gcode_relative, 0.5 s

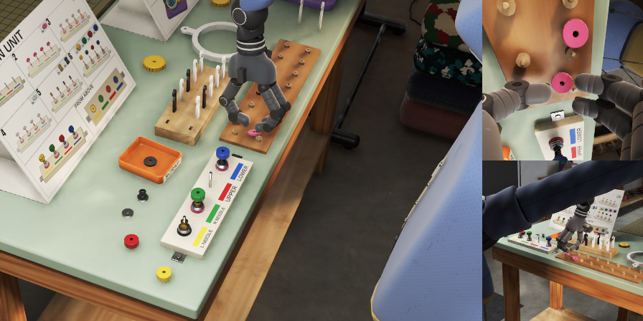R 592 -91 894, -23 16 -96, -97 -8 22, 24, tips 0 -24 159, 15 23 160, -15 23 160. Base. Camera -86 1071 2071, 37 -62 -69, -82 -56 6

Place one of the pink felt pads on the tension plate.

G91 G1 X-1.4 Y1.4 Z-13.9 A0.5 B0.4 C0.4 S23.4
